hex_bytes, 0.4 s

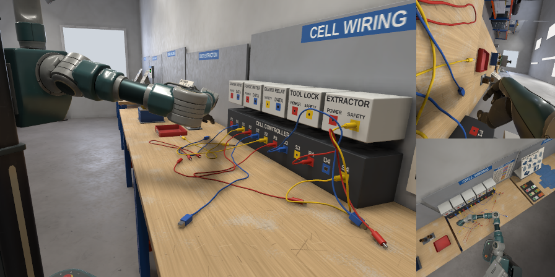R 7 244 1235, 49 58 65, -79 -1 61, 14, tips 16 27 125, 15 67 126, 6 44 73, -10 40 66, -22 39 59. Base. Camera 339, 0 25 97, 100 -1 0

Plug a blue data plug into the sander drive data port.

8C59069207858367AADC88008008008008008008017F3807800800800800800800800800800
